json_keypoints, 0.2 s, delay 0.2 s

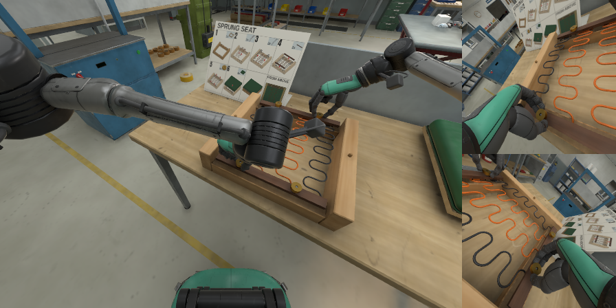R 642 -321 83, 1 3 -100, 35 94 4, 20, tips 15 29 124, 24 64 126, 6 65 126, -10 41 66, -21 39 59. L 427 -27 82, 2 1 -100, -95 -32 -3, 21, tips 15 -29 124, 24 -65 125, 6 -65 125, -10 -40 66, -22 -39 59. Base. Head 0 38. Camera 177 0 415, 64 0 -77, 0 -100 0
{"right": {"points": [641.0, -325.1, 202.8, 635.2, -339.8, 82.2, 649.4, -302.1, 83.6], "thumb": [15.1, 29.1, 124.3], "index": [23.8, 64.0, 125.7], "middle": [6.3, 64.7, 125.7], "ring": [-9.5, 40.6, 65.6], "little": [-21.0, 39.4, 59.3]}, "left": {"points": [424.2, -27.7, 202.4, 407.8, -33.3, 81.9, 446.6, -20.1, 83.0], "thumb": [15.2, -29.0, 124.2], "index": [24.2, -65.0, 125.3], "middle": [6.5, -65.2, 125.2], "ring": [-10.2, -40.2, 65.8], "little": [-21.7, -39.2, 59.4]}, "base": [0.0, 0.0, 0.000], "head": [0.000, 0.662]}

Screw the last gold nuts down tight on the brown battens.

{"right": {"points": [640.2, -325.8, 202.9, 636.4, -331.9, 82.6, 647.6, -311.8, 83.4], "thumb": [17.0, 47.5, 118.5], "index": [22.1, 55.7, 122.7], "middle": [6.3, 54.8, 122.0], "ring": [-9.5, 40.6, 62.6], "little": [-21.0, 39.4, 57.3]}, "left": {"points": [424.5, -27.5, 202.1, 416.0, -28.8, 81.8, 438.9, -24.7, 82.4], "thumb": [17.1, -46.1, 118.8], "index": [22.9, -57.7, 123.0], "middle": [6.1, -57.9, 121.7], "ring": [-10.1, -40.2, 61.7], "little": [-20.7, -39.3, 56.4]}}
